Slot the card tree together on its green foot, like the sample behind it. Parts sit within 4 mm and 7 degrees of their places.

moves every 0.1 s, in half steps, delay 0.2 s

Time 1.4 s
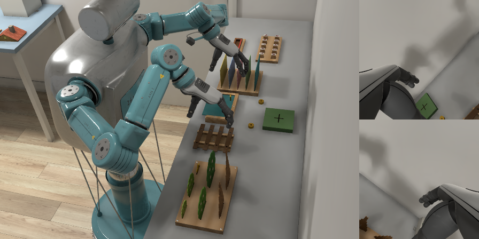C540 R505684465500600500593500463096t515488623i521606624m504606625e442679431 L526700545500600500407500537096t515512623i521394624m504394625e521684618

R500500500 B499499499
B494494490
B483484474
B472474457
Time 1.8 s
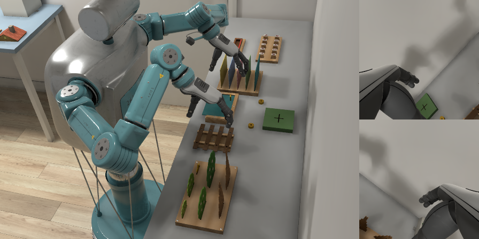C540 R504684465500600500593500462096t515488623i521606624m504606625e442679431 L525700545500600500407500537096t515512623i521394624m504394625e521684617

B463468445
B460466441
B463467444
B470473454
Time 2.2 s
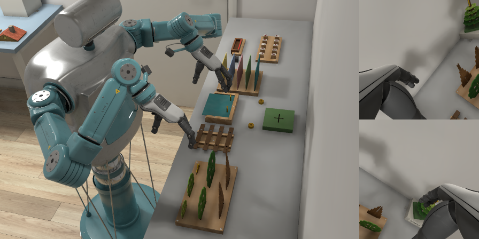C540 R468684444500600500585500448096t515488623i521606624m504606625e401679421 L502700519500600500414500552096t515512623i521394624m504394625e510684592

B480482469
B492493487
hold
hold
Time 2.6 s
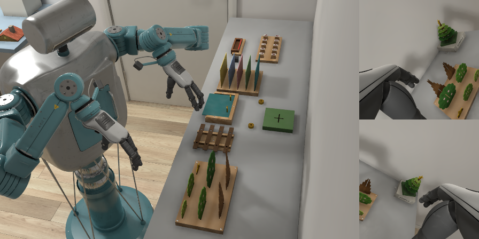C540 R443684434501600500580500440096t515488623i521606624m504606625e376679418 L485700506500600500420500560096t515512623i521394624m504394625e501684577

hold
hold
hold
hold
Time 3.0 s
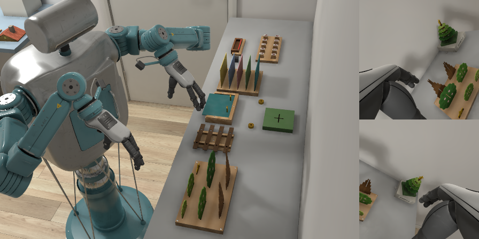C540 R445684435500600500580500440096t515488623i521606624m504606625e376679418 L486700507500600500420500560096t515512623i521394624m504394625e501684577

R498500494 L505506491500498500500t500498501i500502501m500503500e500492500
R490500487e481492495 L508512475500496500500t500492501i500508501m500508500e498480494
R481500477e463486492 L519524454500492500500t500489501i500511501m500512500e497470487
R475500469e450484489 L529536434500488500500t500488500i500513500m500512500e493468472
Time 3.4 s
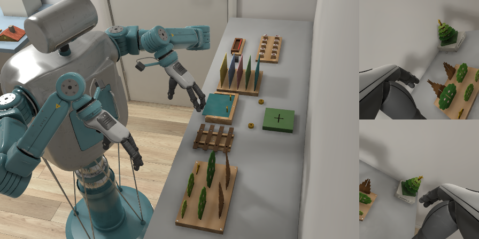C540 R445684434500600500580500440096t515488623i521606624m504606625e376679418 L487701505500600500419500559096t515511624i521396625m504396625e501684577

R469500458e438484490 L537548414500484500500t500488500i500511500m500512500e489486445
R463500450e431484491 L543556399500482500500t500488500i500511500m500512500e483510424
R459500443e434494494 L545560393499480498500t500486500i500512500m500512500e477522413
R459500443 L545560390499480498500t500487500i500511500m500512500e468524408
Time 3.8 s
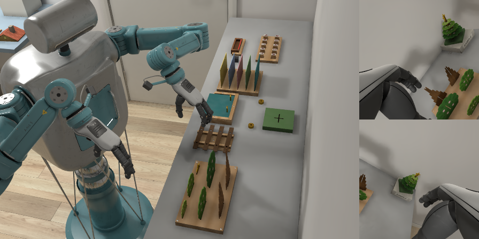C540 R439684427500600500580500440096t515488623i521606624m504606625e366676416 L493709490499600501414499551069t515495624i521412625m504411625e500678571

R459500446 L544562391499480498500t500489500i500512500m500512500e458524403
R460500447 L543564394497480500500t500491500i500512500m500512500e450524405
R465500453 L539574405497482500500t500491500i500508500m500511500
R473500463 L533578420499486498500t500492500i500506500m500505500
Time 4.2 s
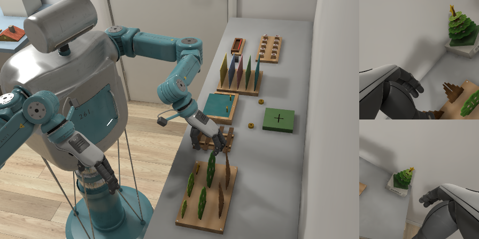C540 R429684413500600500580500440096t515488623i521606624m504606625e351676415 L504724465499600501407499536036t515479624i521429626m504428625e490684546

R480500475 L523560446499490498500t500497500m500503500
R486500483 L514532466499494498500t500501500
L505510483t500497499i500504499m500503499
L501504494t500498500i500501500m500501500
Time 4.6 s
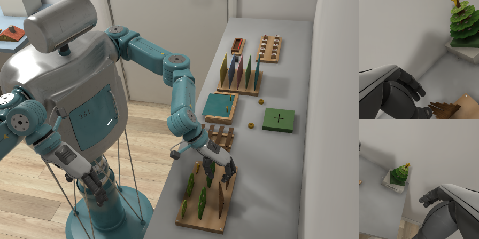C540 R425684408500600500580500440096t515488623i521606624m504606625e347677415 L509735453499600501404499529024t515473624i521435626m504434625e481689535

Lt500497499i500502499
Lt500499500i500499500
hold
L500502500
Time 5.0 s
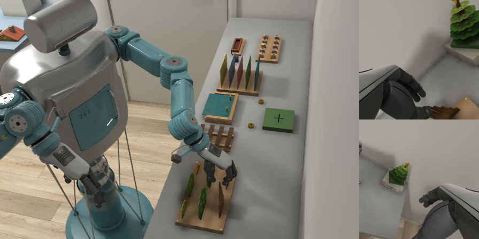C540 R425684407500600500580500440096t515488623i521606624m504606625e346677415 L510736452500600500404500528020t516471624i521437625m504436625e479689532

L500508500
L500518500
L500530500
L500542500
L502552499
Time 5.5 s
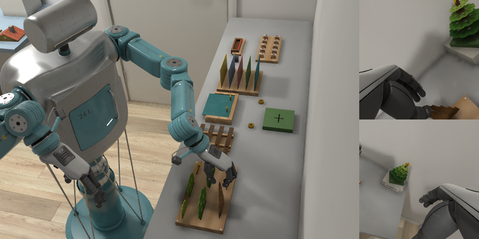C540 R425684407500600500580500440096t515488623i521606624m504606625e346677415 L510738452500600500404500528020t516471624i521436625m504436625e479690532

L502554499
L499548498
L500536500
L500524500
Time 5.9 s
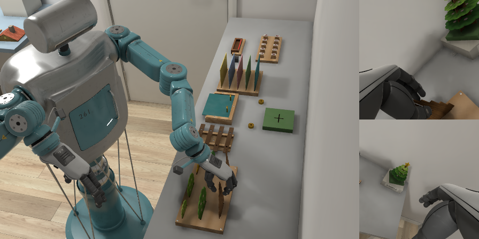C540 R425684407500600500580500440096t515488623i521606624m504606625e346677415 L510749451500600501404499528020t516471624i521436625m504436625e478696532

L500512500
hold
hold
L500500500
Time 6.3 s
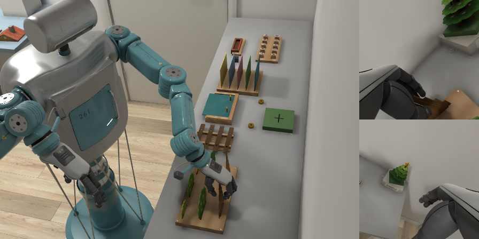C540 R425684407500600500580500440096t515488623i521606624m504606625e346677415 L510753451500600500404500528020t516471624i521436625m504436625e477699531

hold
Lt500498500i500502500m500503500
Lt500496500i500504500m500505500
Li500504500m500505500
Lt499497500i500504500m500505500
Lt499497500i500504500m500505500
Lt500497500i500504500m500506499
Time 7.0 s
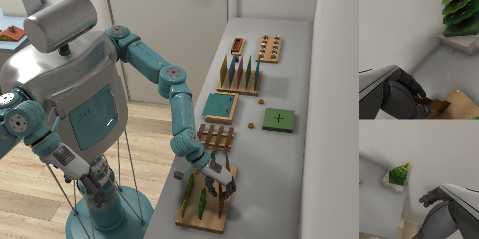C540 R425684407500600500580500440096t515488623i521606624m504606625e346677415 L510753451500600500404500528013t516468624i521439625m504440626e477699531

Lt500497500i500505500m500506499
Lt500496500i500505500m500505500
Li500505500
Lt500499500m500499500
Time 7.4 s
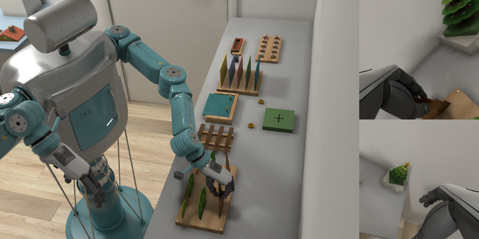C540 R425684407500600500580500440096t515488623i521606624m504606625e346677415 L510753451500600500404500528003t515464624i521445625m504447625e477699531

Lt501494498i500504498m500502498
Lt501487495i499507496m500505497
Lt502482493i499510495m500507497
hold
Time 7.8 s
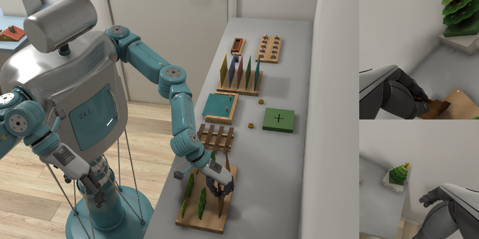C540 R425684407500600500580500440096t515488623i521606624m504606625e346677415 L510753451500600500404500528000t515462624i521448625m504448625e477699531

Li499510496m501507497
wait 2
L500478500
L504458502
L521456507e515470509
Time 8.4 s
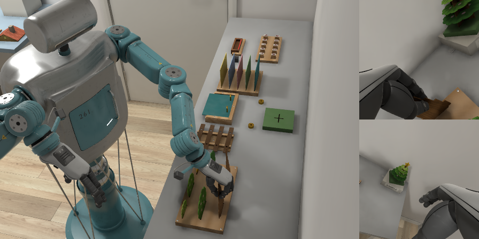C540 R425684407500600500580500440096t515488623i521606624m504606625e346677415 L510753451500600500404500529000t515461624i520449625m504449625e477699531

L544468516500498500500
L580482533
L605494552499500498500
L600502577
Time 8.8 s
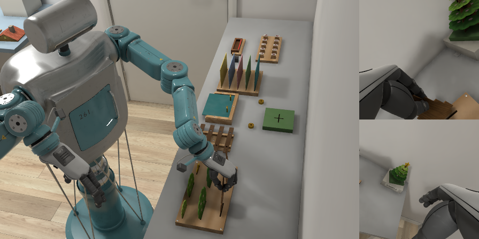C540 R425684407500600500580500440096t515488623i521606624m504606625e346677415 L514746453500600500404500528000t515461624i520449625m505449625e479694533

R500500500 L578504594
L561502605e564502605
L554502606499500498500e554500606
L552502607e543500602
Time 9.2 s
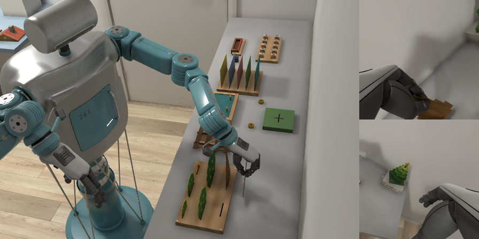C540 R425684407500600500580500440096t515488623i521606624m504606625e346677415 L534745468501600500404501528000t515461624i520449625m505449625e490695546

L552504607e530502599
L552504607e522500595
L552502607e515500593
L552502607502498499500e509500588
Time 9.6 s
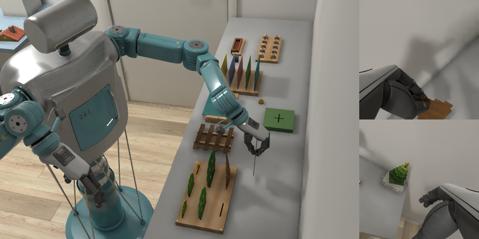C540 R425684407500600500580500440096t515488623i521606624m504606625e346677415 L545746490502600499404502528000t515461624i520449625m505449625e499695568

L552502604e502498583
L552504604499500498500e498496581
L552502607
L552502607
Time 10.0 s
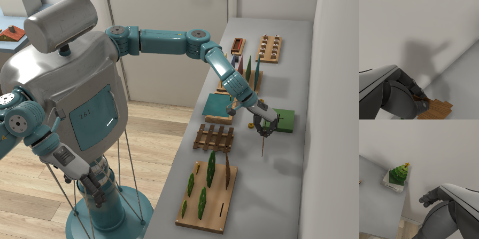C540 R425684407500600500580500440096t515488623i521606624m504606625e346677415 L556746513502600499404502527000t515461624i520449625m505449625e501695587

L554502606
L554502606500500497500
L551502605
L546502596
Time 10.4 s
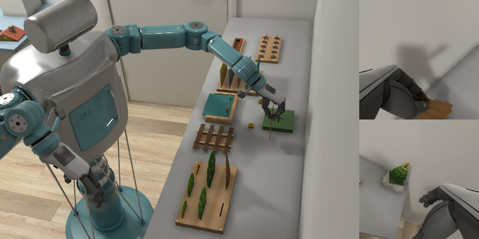C540 R425684407500600500580500440096t515488623i521606624m504606625e346677415 L567747535503600499404503528000t515461624i520449625m505449625e499694602

L540502583e491492527
L529502559499498498500
L519500536t501484494
L507502515
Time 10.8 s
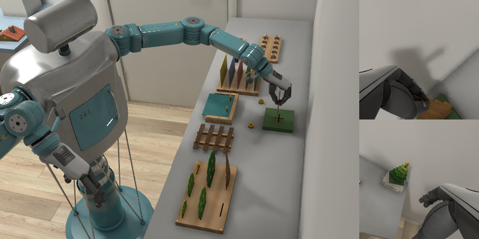C540 R425684407500600500580500440096t515488623i521606624m504606625e346677415 L578747557504600499404504528000t515461624i520449625m505449625e497693612

L502500503
L500500500
hold
hold
L500502500502502499500
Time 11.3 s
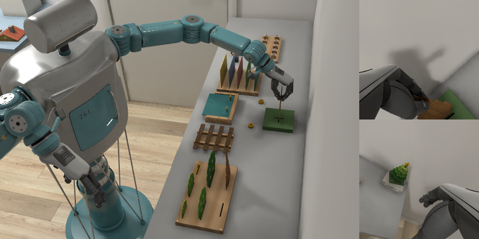C540 R425684407500600500580500440096t515488623i521606624m504606625e346677415 L580747561505600498404505527000t515461624i520449625m505449625e496693612

L500506500502504499500
L500508500503506500500
L500510500503508500500
L500510500502508499500
L500508500500506500500
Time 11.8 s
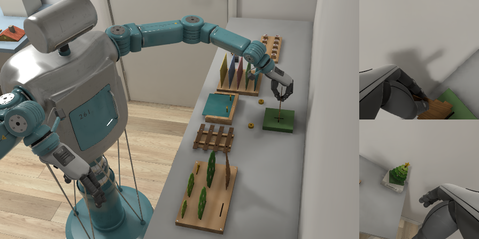C540 R425684407500600500580500440096t515488623i521606624m504606625e346677415 L580748561505600499405505530000t515461624i520449625m505449625e496694612

L500506500
L499508498500502500500t500484494i500509496m500507496
L500510500
L500510500
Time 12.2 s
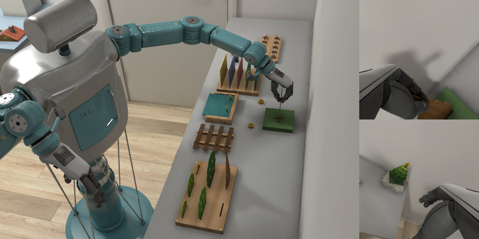C540 R425684407500600500580500440096t515488623i521606624m504606625e346677415 L580750561505600500406505534000t515461624i520449625m505449625e496694612

L500510500
L500512500
L500512500
L500510500
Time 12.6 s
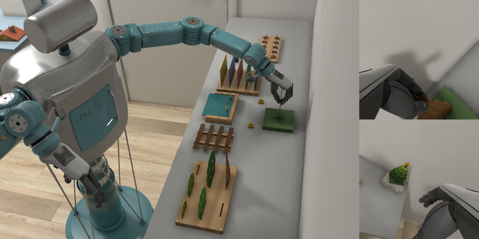C540 R425684407500600500580500440096t515488623i521606624m504606625e346677415 L580752561505600500406505534000t515461624i521449625m504449625e496695612

L500506500
hold
hold
Lt500488496i500506498m501505498
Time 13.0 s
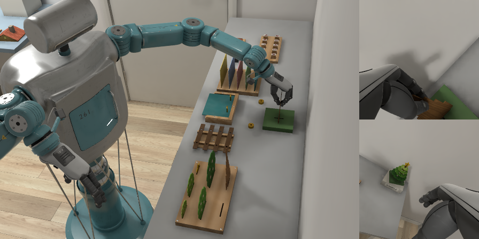C540 R425684407500600500580500440096t515488623i521606624m504606625e346677415 L580754561505600500406505534000t515461624i521449625m504449625e496696612

Lt500497499i500502499m500501499
Lt500501500i500499500m500499500
L500502500t500501500m500499500
Lt500502500i500498500m500498500
Lt500502500i500498500m500498500
Lt500506500i500492500m500492500
Lm500491500
Lt500503500
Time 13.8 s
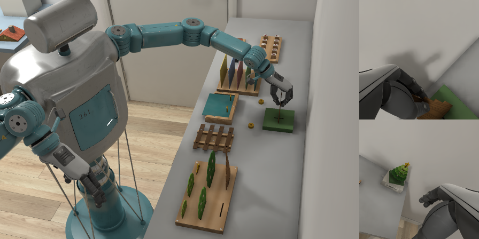C540 R425684407500600500580500440096t515488623i521606624m504606625e346677415 L580754561505600500406505534002t515464624i521446625m504447625e496696612

hold
Li500499500
hold
hold
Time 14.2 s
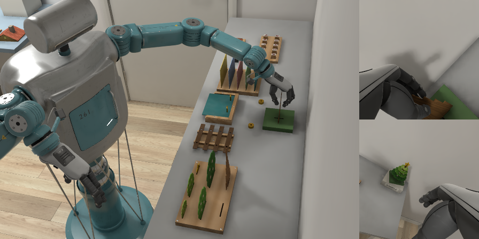C540 R425684407500600500580500440096t515488623i521606624m504606625e346677415 L580754561505600500406505534015t515468624i521439625m504438625e496696612

L500496500t500502500i500498500m500499500
L500482500t500503500i500497500m500497500
L500462500
L499430498
L496406495498500501500
L485412484494500502500
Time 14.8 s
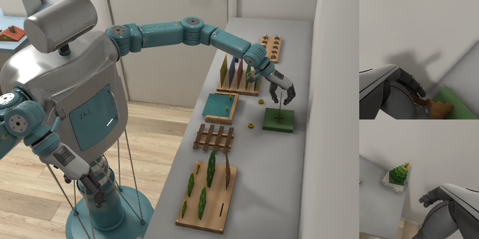C540 R425684407500600500580500440096t515488623i521606624m504606625e346677415 L580750561505600500406505534020t515471624i521436625m504436625e496695612

L471440467491498505500
L452476443485498507500e496486511
L435502424479498509500e496498511
L422514412473498511500e496510508
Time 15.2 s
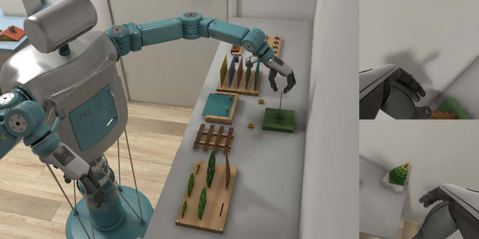C540 R425684407500600500580500440096t515488623i521606624m504606625e346677415 L575733555503600495406505533021t515471624i521436625m504435625e496689615

R500498500 L417516405470498511500e497514505
L414518402470500511500
L414520402470500514500
L416518401470498514500
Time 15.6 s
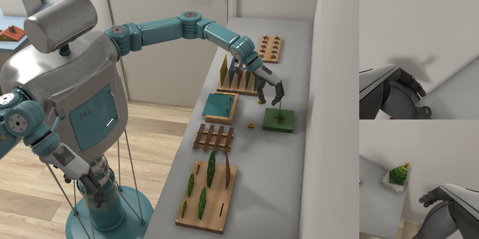C540 R425684407500600500580500440096t515488623i521606624m504606625e346677415 L558736536496597476405504531021t515471624i521436625m504435625e495692616

L414518402470498514500
L414522402472498512500e506526472
L415528404470498511500e505532465
L425546412473498511500e503544462
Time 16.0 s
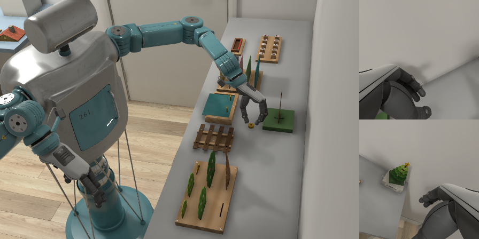C540 R425684407500600500580500440096t515488623i521606624m504606625e346677415 L540739514488589456404502529021t515471624i521436625m504435625e497697611

L437560427477498510500
L454546449485500507500
L472520468490500503500
L489504486
